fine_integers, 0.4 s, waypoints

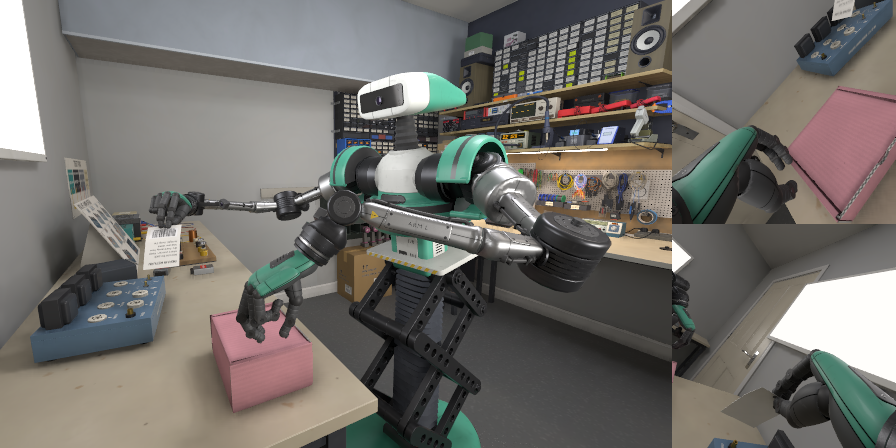R 622 -274 239, 48 65 -59, 37 46 81, 0, tips 15 39 124, 23 49 125, 7 51 125, -10 42 56, -22 41 51. L 564 171 123, 4 -2 -100, -89 46 -5, 21, tips 15 -29 124, 23 -65 125, 6 -65 126, -10 -40 66, -22 -39 59. Base. Camera 773 605 371, -61 -78 -17, -79 61 -1
62198,-27370,23854,8316,24422,12539,0,1498,3858,12387,2317,4893,12513,691,5101,12493,-1038,4211,5615,-2167,4100,5146,56368,17147,12335,-16211,26616,-643,2103,1490,-2870,12399,2344,-6492,12500,619,-6453,12557,-950,-4049,6553,-2161,-3916,5918,0,0,0

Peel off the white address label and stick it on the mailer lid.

60372,-17102,22931,6584,25224,13165,0,1592,4776,12074,2158,4320,12285,591,4801,12393,-1059,4233,5577,-2167,4200,5046,56348,17131,12313,-16226,26605,-696,2122,1484,-2867,12395,2343,-6509,12503,617,-6525,12494,-958,-4071,6561,-2156,-3983,5846,33,-3,1
